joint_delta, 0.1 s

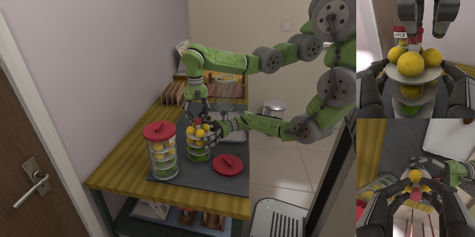R joints -43 32 36 38 130 135 -43, 495 188 211, 0 1 -100, -81 -58 -1, 18, tips 18 -17 147, 18 17 147, -18 21 148, -18 -20 148. L joints -38 -17 25 66 59 101 -15, 485 199 128, 69 72 -3, 72 -69 0, 100, tips 18 55 147, 18 -62 146, -18 -71 147, -18 71 147. Torso joints 834. Base. Camera 184 861 632, 45 -74 -50, -88 -47 -8

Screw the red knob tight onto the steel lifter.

R497490480548466544746501t500500500i500500500m500494499r500506499 L500499500500500501501485t500480500i500519502m500500500r500499500 B500500500
